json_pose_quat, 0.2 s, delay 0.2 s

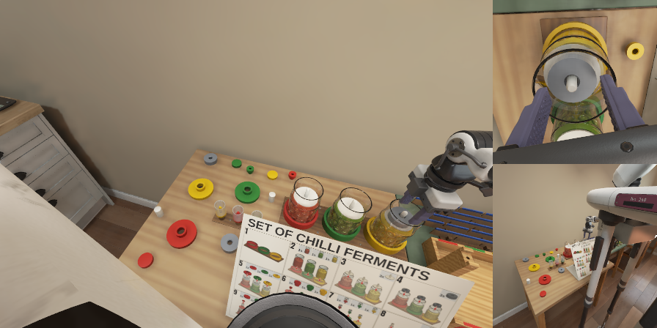R 723 -179 174, 0 -1 -100, -91 -40 0, 52. Base. Camera 239 41 672, 59 35 -73, 51 -86 0
{"arm": {"position": [0.723, -0.179, 0.174], "rotation": [0.001, 0.838, -0.546, 0.004], "gripper": 0.052}, "base": [0.000, 0.000, 0.000]}

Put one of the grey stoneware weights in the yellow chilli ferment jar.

{"arm": {"position": [0.723, -0.179, 0.178], "gripper": 0.055}}
